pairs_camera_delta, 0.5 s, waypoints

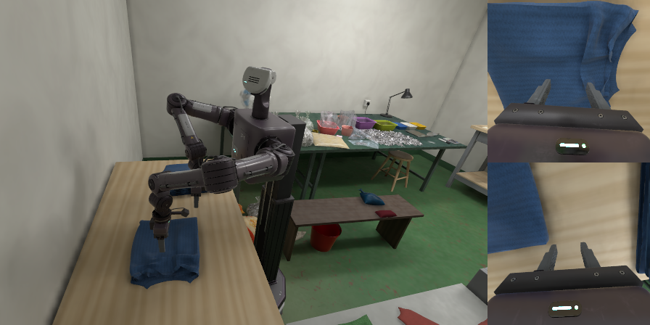R -237 198 1240, -10 88 46, -10 -47 88, 46. L -323 321 1000, -9 88 46, 11 47 -88, 70. Base. Camera 852, 9 -88 -46

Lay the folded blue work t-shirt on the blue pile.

R: position x=-1 y=+0 z=+1 | L: position x=+0 y=+0 z=+0 | base forward=-50 left=+25 turn_left=-15.2
